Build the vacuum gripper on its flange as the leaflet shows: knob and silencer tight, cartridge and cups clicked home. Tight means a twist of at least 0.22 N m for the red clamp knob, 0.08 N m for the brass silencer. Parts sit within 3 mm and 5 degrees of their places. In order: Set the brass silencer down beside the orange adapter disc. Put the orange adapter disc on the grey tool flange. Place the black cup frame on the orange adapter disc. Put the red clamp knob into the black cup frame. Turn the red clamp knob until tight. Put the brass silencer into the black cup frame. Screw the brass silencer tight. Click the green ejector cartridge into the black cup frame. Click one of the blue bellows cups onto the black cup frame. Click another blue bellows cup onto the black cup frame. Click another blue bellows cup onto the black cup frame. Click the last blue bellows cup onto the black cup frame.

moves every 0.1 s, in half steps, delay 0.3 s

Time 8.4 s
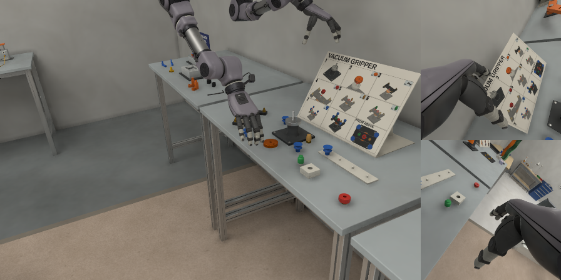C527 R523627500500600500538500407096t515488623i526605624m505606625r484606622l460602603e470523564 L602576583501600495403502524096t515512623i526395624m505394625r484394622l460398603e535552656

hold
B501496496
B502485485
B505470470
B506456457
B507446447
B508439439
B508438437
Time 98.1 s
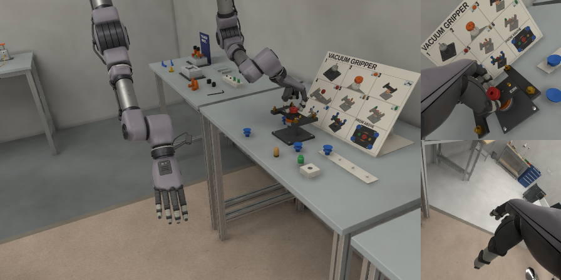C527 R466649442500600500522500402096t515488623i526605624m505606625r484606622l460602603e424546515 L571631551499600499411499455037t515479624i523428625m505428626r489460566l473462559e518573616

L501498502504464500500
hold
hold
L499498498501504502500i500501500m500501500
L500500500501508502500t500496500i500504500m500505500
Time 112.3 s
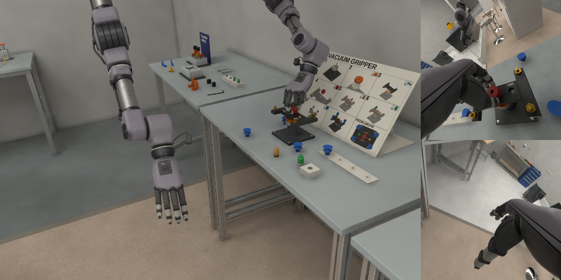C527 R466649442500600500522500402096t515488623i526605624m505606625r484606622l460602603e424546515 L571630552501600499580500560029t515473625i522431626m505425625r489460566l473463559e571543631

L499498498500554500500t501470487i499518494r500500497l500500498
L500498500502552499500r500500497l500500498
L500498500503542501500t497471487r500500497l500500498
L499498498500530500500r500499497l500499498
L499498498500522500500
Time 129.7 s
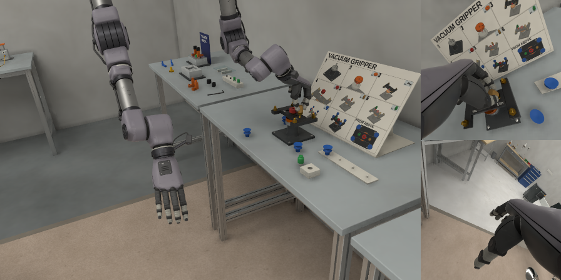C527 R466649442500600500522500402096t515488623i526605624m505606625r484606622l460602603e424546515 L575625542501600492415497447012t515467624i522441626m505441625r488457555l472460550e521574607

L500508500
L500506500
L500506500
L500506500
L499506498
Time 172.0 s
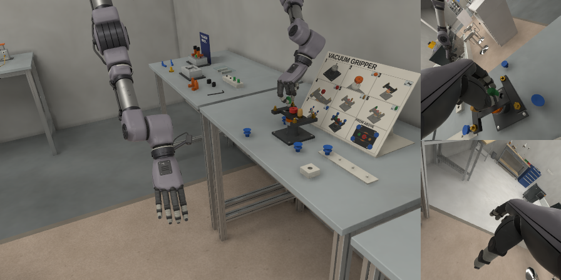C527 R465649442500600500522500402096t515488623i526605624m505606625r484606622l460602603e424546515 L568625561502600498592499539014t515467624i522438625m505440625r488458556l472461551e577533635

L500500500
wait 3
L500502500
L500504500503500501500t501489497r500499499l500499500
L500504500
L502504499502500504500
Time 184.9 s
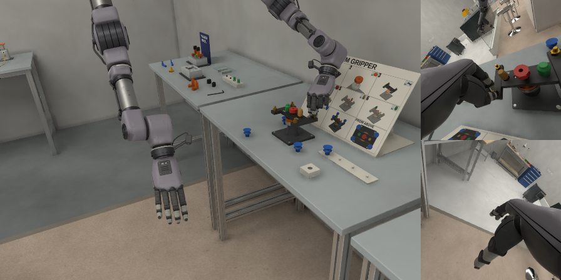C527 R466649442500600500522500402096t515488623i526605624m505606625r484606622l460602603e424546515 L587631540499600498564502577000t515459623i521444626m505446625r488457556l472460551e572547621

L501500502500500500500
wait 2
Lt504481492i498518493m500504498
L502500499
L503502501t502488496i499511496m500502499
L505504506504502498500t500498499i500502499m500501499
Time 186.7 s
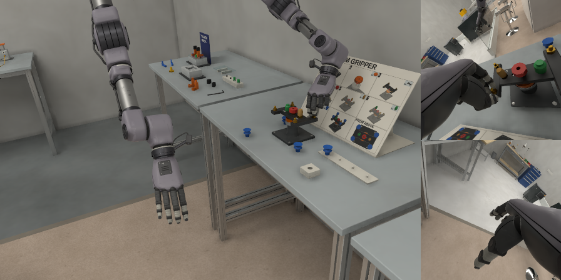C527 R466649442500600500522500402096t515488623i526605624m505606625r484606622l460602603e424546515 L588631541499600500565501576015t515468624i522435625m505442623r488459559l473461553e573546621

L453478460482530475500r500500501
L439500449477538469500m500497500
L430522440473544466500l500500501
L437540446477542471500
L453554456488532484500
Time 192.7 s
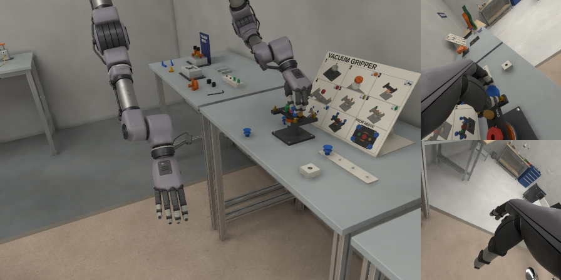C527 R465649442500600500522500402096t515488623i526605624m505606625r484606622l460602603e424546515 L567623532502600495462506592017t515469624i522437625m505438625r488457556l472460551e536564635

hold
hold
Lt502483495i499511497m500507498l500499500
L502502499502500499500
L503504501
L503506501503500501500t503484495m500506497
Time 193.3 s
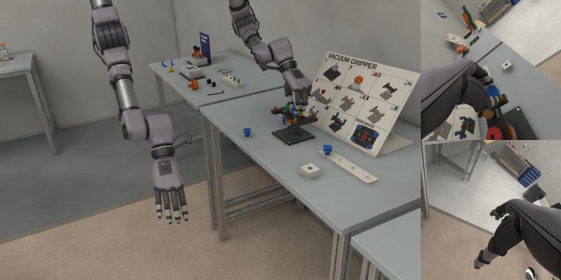C527 R466649442500600500522500402096t515488623i526605624m505606625r484606622l460602603e424546515 L567623532502600495462506592017t515469624i522437625m505438625r488457556l472460551e535564635

L501506502503500501500t502486496i499510497m500505498
L500504500t502487496i499509497
L499506498m500504498
L499506498t502488496
L500506500t502487496
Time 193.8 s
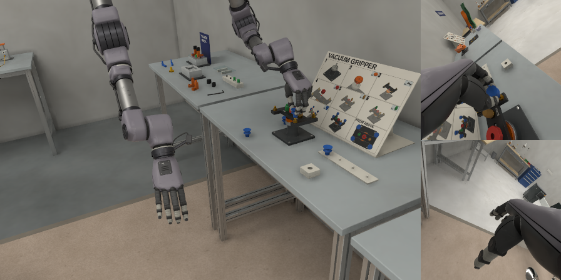C527 R466649442500600500522500402096t515488623i526605624m505606625r484606622l460602603e424546515 L568624533502600497462504592017t515469624i522437626m505438625r488457556l472459551e536564634

L500508500t502485496i499510497m500505498
L500508500t502483495i499511497m500506498
L500506500
L500506500
L500508500
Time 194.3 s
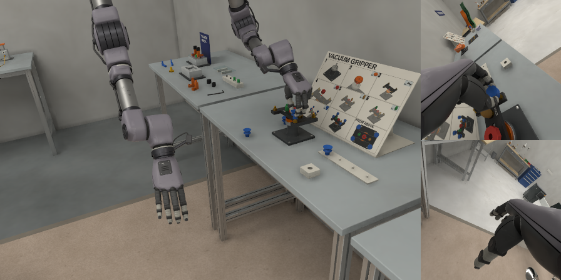C527 R466649442500600500522500402096t515488623i526605624m505606625r484606622l460602603e424546515 L568626532502600497462504592017t515469624i522437625m505438625r488457556l472459551e535565633

L500506500t503485495
L501506502
L499508503
L499510503t502486496i499509497m500504498
L499510503
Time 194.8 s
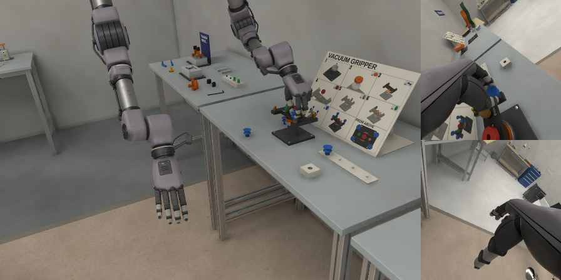C527 R466649442500600500522500402096t515488623i526605624m505606625r484606622l460602603e424546515 L568627532502600496462504592017t515469624i522437626m505438625r488457556l472459551e534565633

Lt502485496i499509497
L500500500t502482495i499510497m500505499
hold
Lm500506498
hold
hold
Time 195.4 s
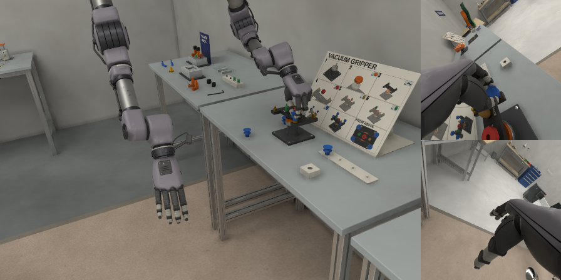C527 R466649442500600500522500402096t515488623i526605624m505606625r484606622l460602603e424546515 L568627532502600496462504592017t515470624i522437625m505438624r488457556l472459551e534565633

hold
L500502500500502500500t501489497i500507498m500503499
L500502500500504500500t500498500i500501500m500501500
Lt500501500i500499500m500499500
hold
Lt500501500i500499500m500498500
Li500499500m500498500
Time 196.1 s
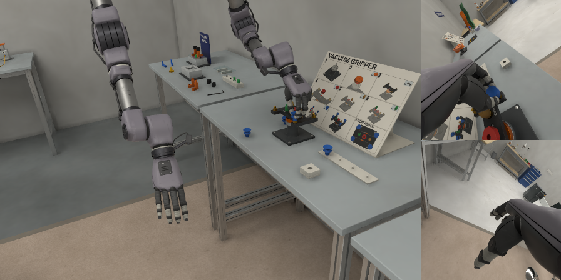C527 R466649442500600500522500402096t515488623i526605624m505606625r484606622l460602603e424546515 L568627532502600496463504593020t515471624i522436626m505438625r488457556l472459551e534565633

Lt500504500i500496500m500495500
Lt500509500i501490500m500490501r500502504l500502503
Lt500513499i501486499m500488500r500501505l500501504
L500498500t500512500i501488500m500488500r500501505l500501504
L500490500t500509500i501492500m500490500r500501505l500501505
L500482500t500504500r500501505
L503464496500500496500l500501503
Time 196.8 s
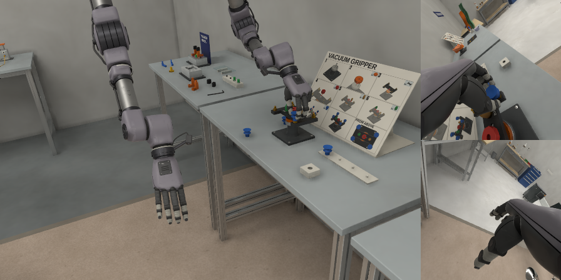C527 R466649442500600500522500402096t515488623i526605624m505606625r484606622l460602603e424546515 L568628532502600496463504593043t515482624i523424625m505426625r488459560l472461554e534565633

L508450489498498490500
L517450481496494478500
L526462470493492466500
L536488459489490459500
L546514452487488458500
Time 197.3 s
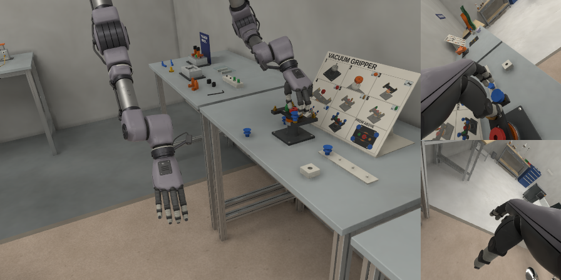C527 R466649442500600500522500402096t515488623i526605624m505606625r484606622l460602603e424546515 L569619531507600495462507592055t515488624i524419625m505418625r489460566l473462559e535565633

L550540446488486466500
L550558446491488476500
L549572448494490492500
L547582454497490508500
L542582463503492525500
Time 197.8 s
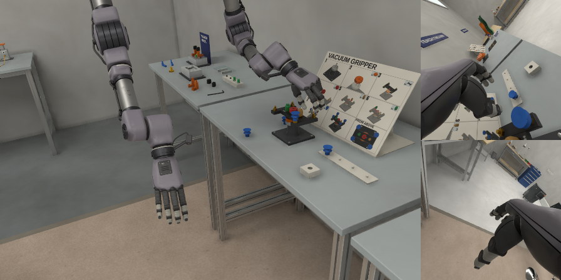C527 R466649442500600500522500402096t515488623i526605624m505606625r484606622l460602603e424546515 L581621519538592489458527587055t515488624i524418625m505418625r489460566l473462559e528571620

L534574473507494539500
L524562485510496546500
L512546492512498545500
L504532498510500535500
L502520499505500524500
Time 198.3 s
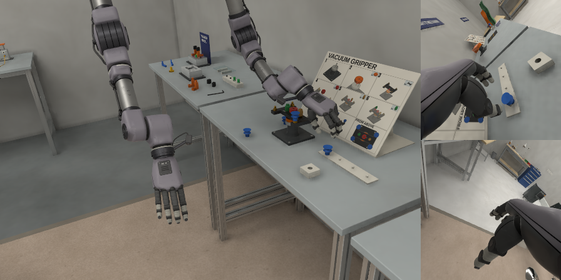C527 R465649442500600500522500402096t515488623i526605624m505606625r484606622l460602603e424546515 L590639510526596493449520584055t515488624i524418625m505418625r489460566l473462559e533572604

L500510500
L500502500502500504500
L500500500
hold
hold
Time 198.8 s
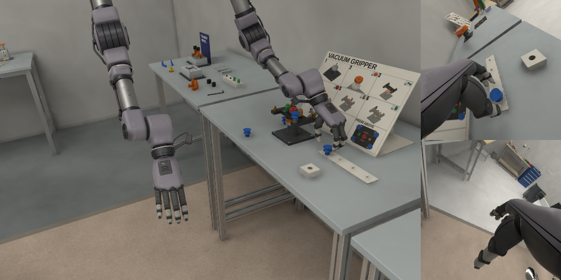C527 R466649442500600500522500402096t515488623i526605624m505606625r484606622l460602603e424546515 L591647509500600499446501584055t515488624i524418625m505418625r489460566l473462559e539570596

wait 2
L500508500t500495500i500503500m500503500
L501514502t500492500i499507500m500507500
L501520502t500489500i499510500m500510500
L500520500t500489500i499511500m500511500
L500516500t500490500i499511500m500511500
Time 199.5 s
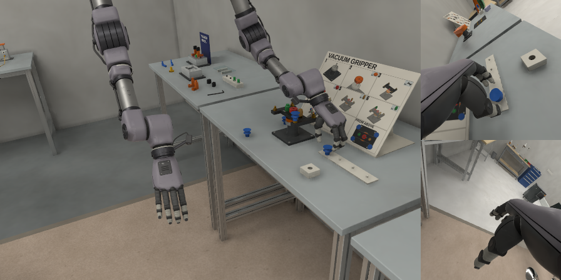C527 R466649442500600500522500402096t515488623i526605624m505606625r484606622l460602603e424546515 L591648509500600500446500584051t515486624i523420625m505420625r489460566l473462559e539570595

L499508498t500491500i500505500m500510500
L500504500t500498500i500505500m500505500
Lt500498500i500504500m500503500
Lt500498499i500502499m500502499
Lt501494499i500502499m500503499r500500498l500500499
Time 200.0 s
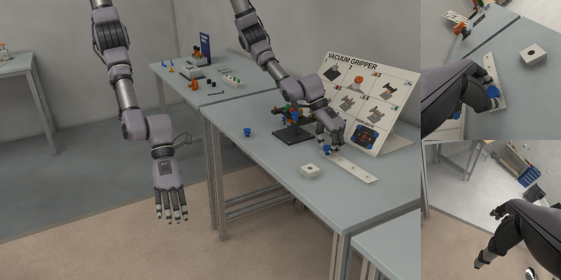C527 R466649442500600500522500402096t515488623i526605624m505606625r484606622l460602603e424546515 L591652509500600500446500584023t515472624i522434625m505435625r489460566l473462559e539570593

Lt501492498i500504499m500504499r500500497l500500498
Lm500504499
Lt500492498i500505499r500500497l500500498
Lt500491498i500505499m500505498r500500497l500500498
Lt501490498i500506499l500500498
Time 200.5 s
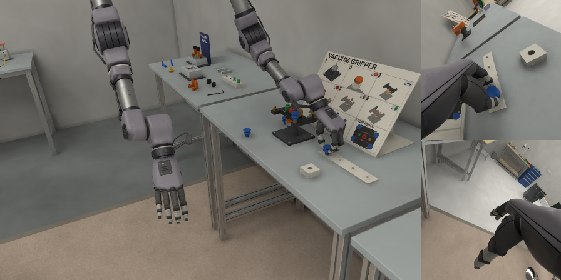C527 R466649442500600500522500402096t515488623i526605624m505606625r484606622l460602603e424546515 L591652509500600500446500584019t515470624i522436625m505437625r489460563l473462558e539570593

Lt501489497i499507498m500506498r500500497l500500498
L498494501t501488497m500507498l500500498
L498486501t501487496i499508497r500499498l500499498
L500468500t501488497i499507498r500499498l500499498
L501452502m500505498l500499498
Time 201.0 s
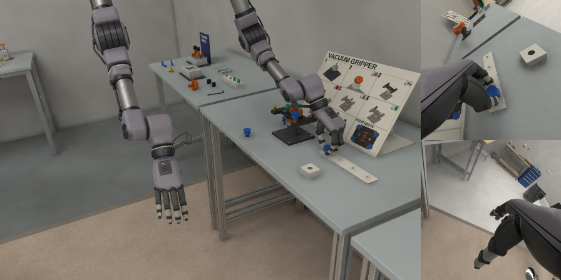C527 R466649442500600500522500402096t515488623i526605624m505606625r484606622l460602603e424546515 L591652509500600500446500584018t515470624i522436626m505438625r489460560l473462555e539570593

L501434515r500499498
L497426532m500506497l500499499
L491420555497500499500t502486496m500507497r500499499l500499499
L486422575495500498500t502485495i499508498
L483434592495500498500t502484495r500499500
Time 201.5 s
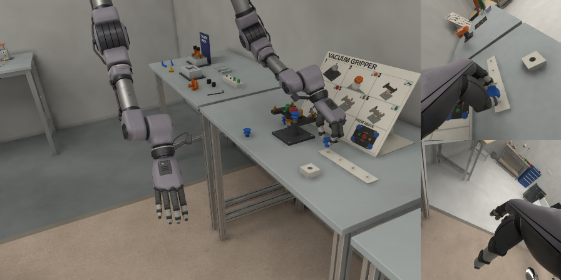C527 R466649442500600500522500402096t515488623i526605624m505606625r484606622l460602603e424546515 L591642511500600500446500584017t515469624i522437625m505438625r488458557l472461552e541570600

L485450595i499509497
L486468584497500499500
L488482565497500499500t501485496
L491498537
L496506520t501487496i499508498
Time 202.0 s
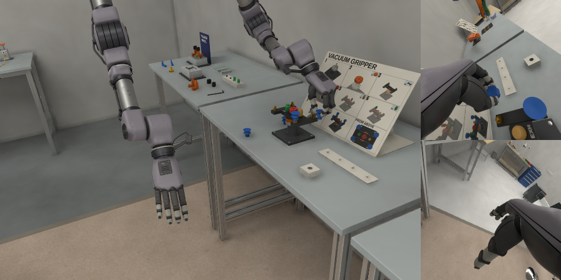C527 R466649442500600500522500402096t515488623i526605624m505606625r484606622l460602603e424546515 L588623532502600497446504584017t515469624i522437625m505438625r488457556l472460551e550558633

Lt502489497i500506499m500505498
Lt502490497
hold
Lt501491497
hold
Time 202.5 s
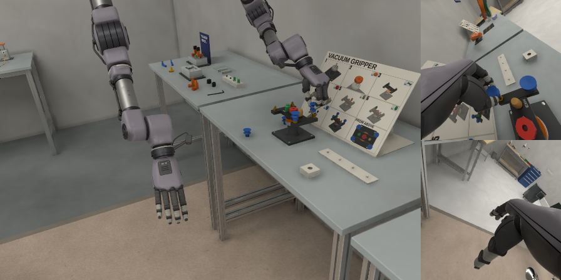C527 R466649442500600500522500402096t515488623i526605624m505606625r484606622l460602603e424546515 L586623539503600495446505584017t515469624i522436625m505438625r488457556l472460551e551555639

Lm500504498
Lt500490497
Lt501489497m500505498
Lt501488497
Li500507498
hold
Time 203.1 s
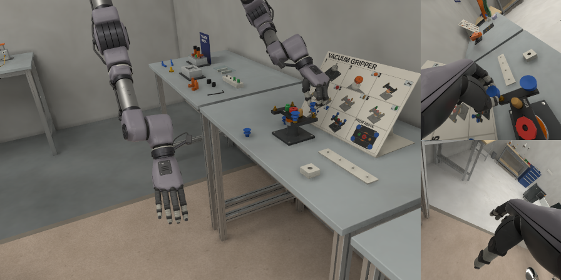C527 R466649442500600500522500402096t515488623i526605624m505606625r484606622l460602603e424546515 L586623539503600495446505584017t515470624i522437626m505438625r488457556l472460551e552555639

L500502500
L501504502502500499500
L501504502
L500504500503500501500
L500506500
L500506500
L500506500
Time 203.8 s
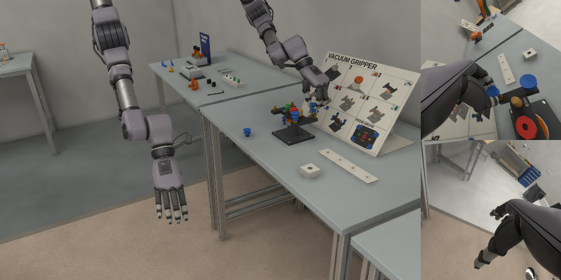C527 R466649442500600500522500402096t515488623i526605624m505606625r484606622l460602603e424546515 L586623540503600496446505584017t515470624i522437625m505438625r488457556l472460551e551555638

L499506498
L500508500t501489497i500506498m500505498
L500508500
L500508500
L500506500
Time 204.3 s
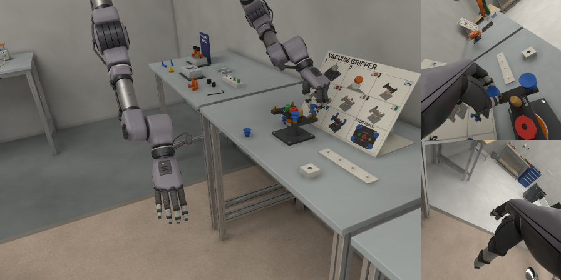C527 R466649442500600500522500402096t515488623i526605624m505606625r484606622l460602603e424546515 L586625539503600497446504584017t515470624i522437625m505438625r488457556l472460551e550556637

L500506500
L500506500t502488497i500507498
L500506500
L499508503
L499508503t501487496m500506498
